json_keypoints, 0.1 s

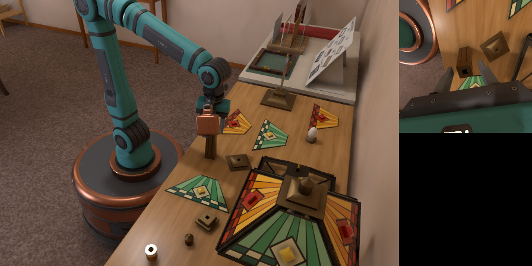R 505 62 134, 0 0 -100, 88 47 0, 58. Base. Camera 1061 -620 809, -53 58 -62, 74 68 1
{"arm": {"points": [504.9, 62.4, 254.2, 470.2, 43.3, 134.3, 539.2, 80.4, 134.0]}, "base": [0.0, 0.0, 0.000]}

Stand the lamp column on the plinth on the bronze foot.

{"arm": {"points": [504.2, 62.8, 246.1, 469.5, 43.6, 126.3, 538.5, 80.7, 126.0]}, "base": [0.0, 0.1, 0.000]}
